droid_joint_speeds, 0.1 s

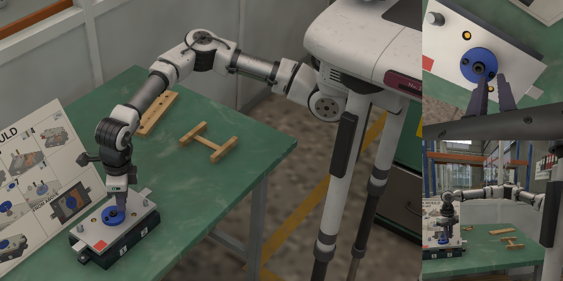R joints -15 102 -98 88 -78 83 60, 536 486 896, 1 1 -100, 67 -74 0, 16. Torso joints 605. Base. Camera -254 1119 1935, 48 -60 -64, -78 -62 0

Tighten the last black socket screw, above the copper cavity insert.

[0.05, 0.19, 0.16, 0.05, 0.10, 0.11, 0.02, 0.49, 0.000, 0.000, 0.000, 0.00]
